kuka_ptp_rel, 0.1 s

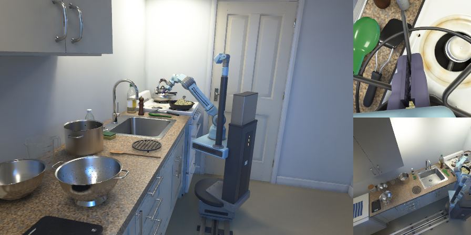R joints -35 42 -73 81 49 111 46, 657 76 191, 35 61 -71, 87 -50 0, 3. Torso joints 396. Base. Camera -932 1814 558, 61 -75 -25, -77 -63 4

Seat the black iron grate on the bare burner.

PTP_REL {A1 2.46, A2 2.61, A3 0.22, A4 -5.35, A5 2.52, A6 -0.19, A7 3.81}
GRIP(0.1)
